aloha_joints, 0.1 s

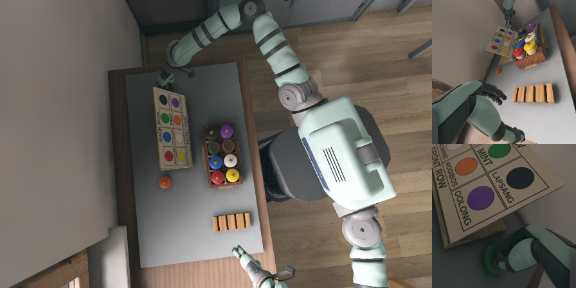R joints 41 107 -51 94 125 -33 -9, 511 -517 38, 0 0 -100, 98 19 0, 7, tips 13 31 105, 18 51 105, 3 50 105. L joints 86 92 -59 124 125 -63 9, 469 201 165, 0 1 -100, -50 87 0, 59, tips 13 -3 105, 18 -75 105, 3 -75 105. Torso joints 140. Base. Camera 469 -70 1105, -5 -13 -99, -93 38 0
[1.509, 1.609, -1.031, 2.159, 2.183, -1.097, 0.154, 0.74, 0.013, -0.003, 0.105, 0.018, -0.075, 0.105, 0.003, -0.075, 0.105, 0.723, 1.859, -0.887, 1.644, 2.190, -0.569, -0.163, 0.08, 0.013, 0.031, 0.105, 0.018, 0.051, 0.105, 0.003, 0.050, 0.105, 0.140, 0.000, 0.000, 0.000]

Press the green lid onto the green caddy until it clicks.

[1.509, 1.611, -1.030, 2.161, 2.184, -1.096, 0.154, 0.74, 0.013, -0.003, 0.104, 0.017, -0.075, 0.105, 0.003, -0.075, 0.105, 0.722, 1.884, -0.880, 1.652, 2.224, -0.577, -0.178, 0.00, 0.013, 0.039, 0.102, 0.017, 0.044, 0.103, 0.004, 0.046, 0.104, 0.140, 0.000, 0.000, 0.000]
